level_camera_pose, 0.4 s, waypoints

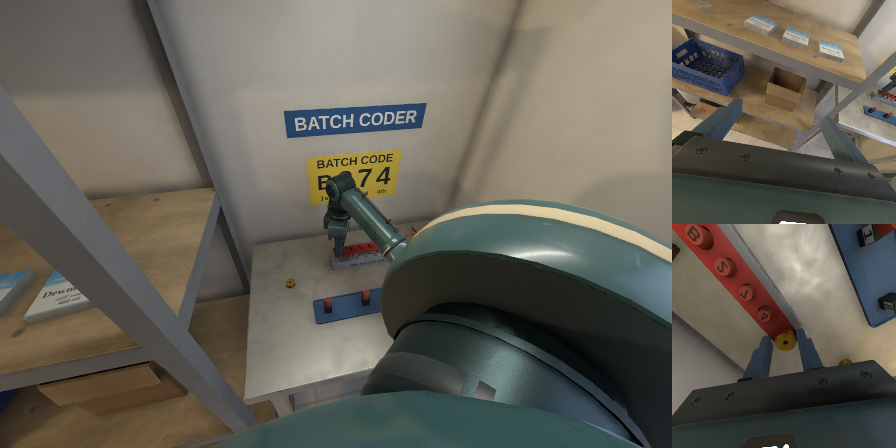R 11 521 533, 0 100 0, -18 0 -98, 34. L -436 244 -200, -30 49 81, 93 -2 36, 110. Base. Head -49 39. Camera 595, 0 63 78, 100 0 0
R503630383500600500482500402034 L391561200470549581593498536110 B500500500 E500500

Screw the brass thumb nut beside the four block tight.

R503630383500600500530500405034
